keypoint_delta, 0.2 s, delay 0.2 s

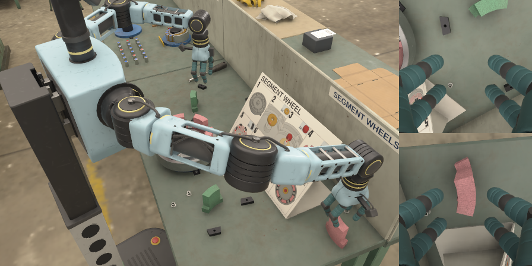R 338 810 564, 0 100 0, -96 0 -27, 43, tips 18 -30 131, 19 30 131, -19 30 131, -19 -30 131. L -34 715 1177, 0 100 0, 34 0 94, 44, tips 19 30 131, 19 -30 131, -19 -30 131, -19 31 131. Base. Camera 919, -5 65 76, 100 7 0

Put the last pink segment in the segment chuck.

R499512501493500498508500501t500503500i500494499m500494499r500506499 L500500500501500504498500496t500500500i500500500m500499500r500500500
